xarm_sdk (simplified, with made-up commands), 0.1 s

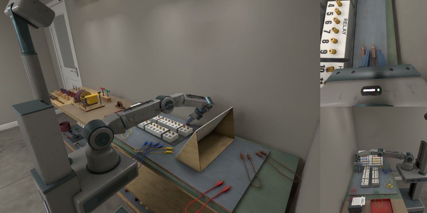R 755 -58 45, -1 61 -79, 100 0 -1, 21. Base. Camera -260 -674 629, 69 62 -36, 65 -75 -4
arm.set_servo_cartesian([754.7, -57.9, 45.2, -179.5, -37.9, 89.9])
arm.set_gripper_position(160)
base.move(0.0, 0.0, 0.0)

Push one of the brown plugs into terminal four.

arm.set_servo_cartesian([755.0, -50.8, 35.6, -179.7, -37.8, 90.0])
